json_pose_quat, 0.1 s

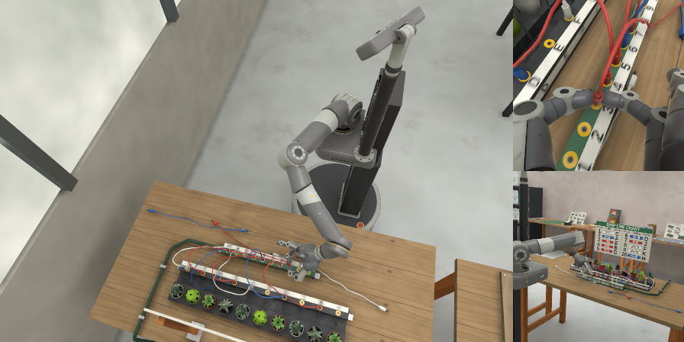R 160 690 69, 68 28 -68, 38 -92 0, 7, tips 0 -18 157, 30 100 174, 0 13 159, -30 108 170. Base. Camera 54 1044 1547, 22 -46 -86, -95 -29 -9
{"arm": {"position": [0.160, 0.690, 0.069], "rotation": [0.079, -0.899, -0.179, -0.393], "gripper": 0.007, "thumb": [0.000, -0.018, 0.157], "index": [0.030, 0.100, 0.174], "middle": [0.000, 0.013, 0.159], "ring": [-0.030, 0.108, 0.170]}, "base": [0.000, 0.000, 0.000]}

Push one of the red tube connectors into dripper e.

{"arm": {"position": [0.160, 0.689, 0.103], "rotation": [0.084, -0.896, -0.191, -0.391], "gripper": 0.000, "thumb": [0.000, -0.002, 0.149], "index": [0.030, 0.099, 0.175], "middle": [0.000, -0.011, 0.143], "ring": [-0.030, 0.103, 0.173]}}
